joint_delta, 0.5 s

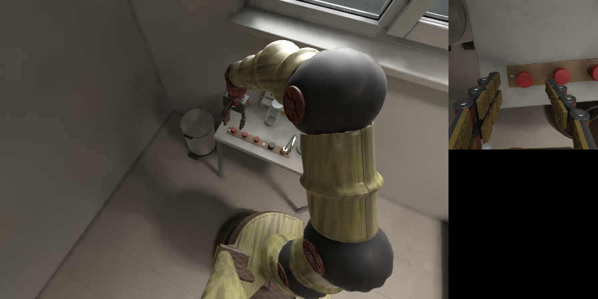R joints -34 14 28 92 0 46 44, 501 316 797, 0 0 -100, -18 -98 0, 60. Torso joints 47. Base. Camera 35 214 1516, 41 13 -90, 31 -95 0

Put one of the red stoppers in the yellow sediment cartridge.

R500497499499500505500500 T487 B500500500
